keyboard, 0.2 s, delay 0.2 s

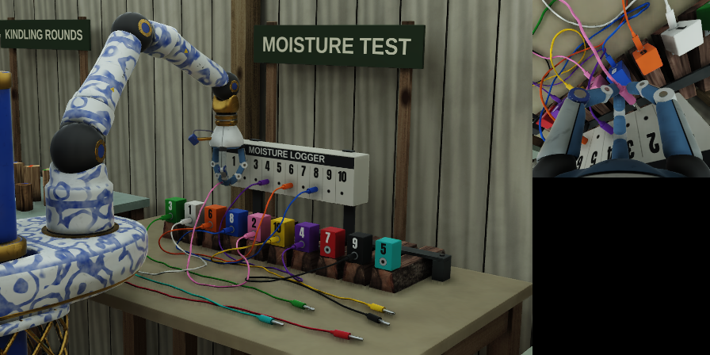R -100 384 2065, 2 100 1, 22 -2 97, 9, tips 0 -12 145, 14 9 146, -10 2 143. Base. Camera 1364, 0 18 98, 100 -1 0

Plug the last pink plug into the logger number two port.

> d4 w7 i1 x9
